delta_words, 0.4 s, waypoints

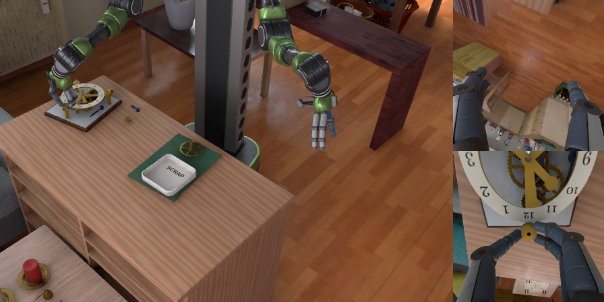R -562 1189 1558, 1 100 0, 92 -1 -40, 17, tips 0 -18 145, 12 16 146, -12 15 146. L 355 1016 1205, 15 88 -45, 48 33 81, 126, tips 0 75 145, 12 -74 147, -12 -74 147. Base. Camera 2073, 3 67 74, 100 -4 0

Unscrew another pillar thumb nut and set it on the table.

R right 0 ccw 56 close 16t500514494i500490496m500489496 L left 1 up 1 tipaway 0 B500500500
